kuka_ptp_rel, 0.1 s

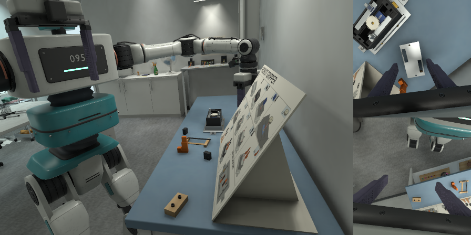R joints 127 35 -84 115 -50 101 -95, 300 -114 302, 0 0 -100, 0 100 0, 128. L joints 96 65 -101 74 94 -86 -2, 495 485 64, -1 -1 -100, 19 98 -1, 76. Torso joints 327. Base. Camera 811 -336 351, -62 72 -32, 78 62 -10

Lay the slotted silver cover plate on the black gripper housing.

L: PTP_REL {A1 -0.27, A2 0.08, A3 0.00, A4 0.00, A5 0.06, A6 0.35, A7 0.38}
